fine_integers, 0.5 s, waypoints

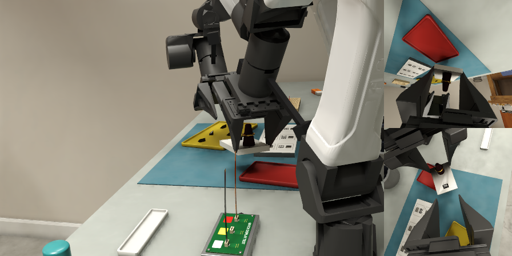R 289 4 99, -33 55 -77, 85 53 1, 47. L 220 90 66, 36 -37 -86, 77 64 5, 59. Camera 36 765 298, 39 -88 -27, -92 -38 -8
28923,434,9876,-12123,-21893,-4552,4715,21958,9037,6578,11237,23691,-2507,5905

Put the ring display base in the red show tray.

30279,-1748,10286,-12210,-21761,-4500,5015,18274,8907,5392,7019,24880,-1004,4953
